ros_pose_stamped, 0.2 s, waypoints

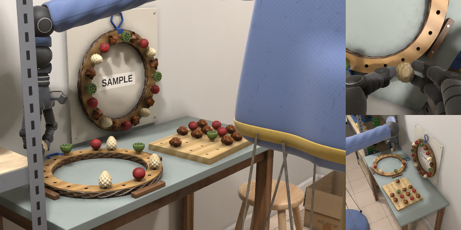R 778 251 100, -5 6 -100, -41 91 7, 24, tips 0 -23 176, 15 24 178, -15 23 178. Base. Camera -429 1027 546, 65 -72 -25, -75 -67 0
pose: {position: {x: 0.7780, y: 0.2515, z: 0.0998}, orientation: {x: 0.209, y: -0.977, z: -0.032, w: 0.017}}
gripper: {position: 0.0245}
thumb: {thumb_x: 0.0000, thumb_y: -0.0233, thumb_z: 0.1763}
index: {index_x: 0.0152, index_y: 0.0240, index_z: 0.1780}
middle: {middle_x: -0.0152, middle_y: 0.0234, middle_z: 0.1778}
base: {forward: 0.0000, left: 0.0000, turn_left: 0.000}

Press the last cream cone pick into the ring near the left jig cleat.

pose: {position: {x: 0.7770, y: 0.2508, z: 0.0966}, orientation: {x: 0.209, y: -0.977, z: -0.033, w: 0.015}}
gripper: {position: 0.0095}
thumb: {thumb_x: 0.0000, thumb_y: -0.0095, thumb_z: 0.1714}
index: {index_x: 0.0152, index_y: 0.0113, index_z: 0.1741}
middle: {middle_x: -0.0152, middle_y: 0.0117, middle_z: 0.1739}
